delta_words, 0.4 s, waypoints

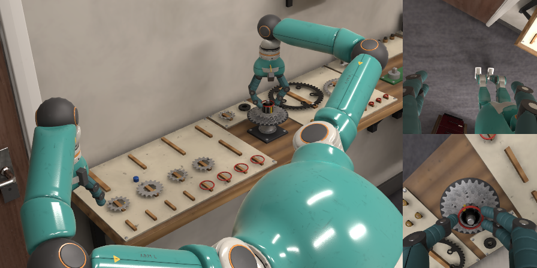R 153 962 1689, -2 100 -2, -100 -2 -3, 34, tips 0 -26 145, 12 25 146, -12 24 146. L -280 808 980, 0 100 0, 50 0 87, 126, tips 0 75 145, 12 -74 147, -12 -74 147. Base. Camera 1913, -3 53 85, 100 5 0

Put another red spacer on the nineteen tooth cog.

R down 15 away 1 close 15t500505499i500496499m500496499 L right 0 B500500500
